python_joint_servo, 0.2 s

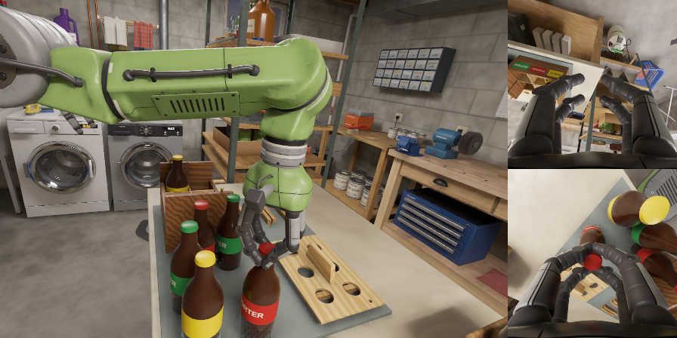R joints 17 55 25 19 138 122 -14, 671 -377 176, 0 0 -100, -71 70 0, 0, tips 19 -5 146, 18 6 146, -18 6 146, -18 -5 145. L joints -4 -63 71 128 53 -141 -19, 341 187 240, 44 0 -90, -21 97 -10, 23, tips 19 20 146, 18 -20 147, -18 -20 146, -18 20 146. Torso joints 826. Base. Camera 505 -670 431, 38 86 -34, 93 -36 11
right.servo_j([0.296, 0.954, 0.437, 0.328, 2.409, 2.131, -0.249])
right.gripper.move(0.000)
right.move_thumb(0.019, -0.005, 0.146)
right.move_index(0.018, 0.006, 0.146)
right.move_middle(-0.018, 0.006, 0.146)
right.move_ring(-0.018, -0.005, 0.145)
left.servo_j([-0.065, -1.102, 1.239, 2.228, 0.921, -2.459, -0.331])
left.gripper.move(0.023)
left.move_thumb(0.019, 0.020, 0.146)
left.move_index(0.018, -0.020, 0.147)
left.move_middle(-0.018, -0.020, 0.146)
left.move_ring(-0.018, 0.020, 0.146)
torso.move(0.826)
base.move(0.000, 0.000, 0.000)

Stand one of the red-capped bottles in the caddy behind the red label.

right.servo_j([0.296, 0.957, 0.456, 0.321, 2.396, 2.152, -0.261])
right.move_thumb(0.019, 0.011, 0.137)
right.move_index(0.018, -0.016, 0.134)
right.move_middle(-0.018, -0.017, 0.134)
right.move_ring(-0.018, 0.016, 0.134)
left.servo_j([-0.064, -1.103, 1.237, 2.230, 0.921, -2.458, -0.332])
left.move_index(0.018, -0.019, 0.147)
